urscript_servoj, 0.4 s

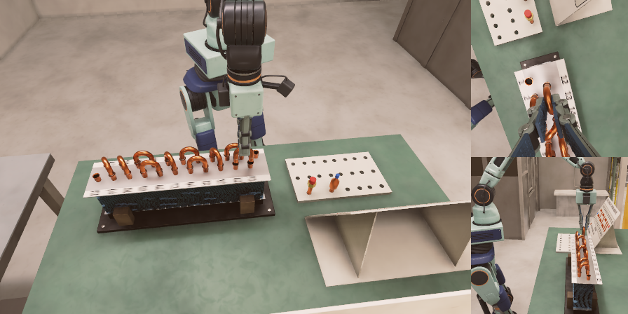R joints 10 30 -16 97 10 55 82, 500 -193 246, 0 1 -100, 92 -38 -1, 12. Torso joints 430. Base. Camera 909 -430 713, -60 32 -73, 48 88 -1
servoj([0.1787, 0.5246, -0.2856, 1.6848, 0.1804, 0.9643, 1.4291])
rq_move(233)
set_torso([0.430])
set_base([0.000, 0.000, 0.0000])

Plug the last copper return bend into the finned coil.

servoj([0.1825, 0.5383, -0.2825, 1.6967, 0.1863, 0.9389, 1.4224])
rq_move(244)
